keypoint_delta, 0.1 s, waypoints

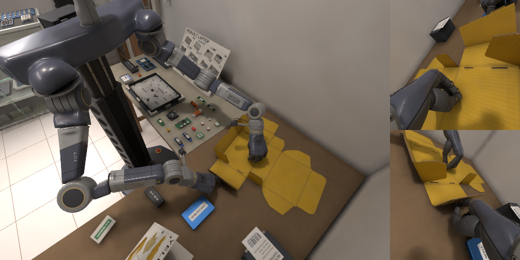R 35 798 321, 5 100 7, 100 -5 3, 0, tips 33 78 94, 29 110 122, 5 40 64, -10 37 59, -22 37 55. L 257 790 455, 1 100 -1, -8 1 100, 0, tips 13 -46 122, 22 -45 124, 5 -49 124, -12 -51 122, -28 -53 109. Base. Camera 805, -1 78 62, 100 2 0

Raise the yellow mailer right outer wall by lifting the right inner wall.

R506502504499499501499499501t500499500i501501499m500499500r500500500l500500500 L499515501497500502497500502t506475487i498511494m500507497r500500500l500499501 B500500500
